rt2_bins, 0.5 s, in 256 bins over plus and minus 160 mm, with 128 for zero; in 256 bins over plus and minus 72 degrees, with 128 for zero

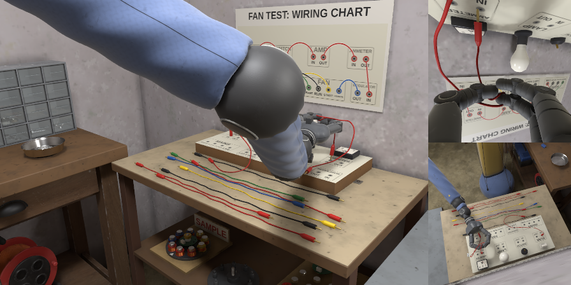R 1005 -477 171, 99 17 2, -17 99 0, 0, tips 0 -14 159, 15 2 160, -15 3 160. Base. Camera -93 -909 496, 75 58 -32, 60 -80 -4

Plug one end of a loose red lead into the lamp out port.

0 130 129 127 128 128 128 255 128 128 128 128 128 128 128 128 128 128 128 128
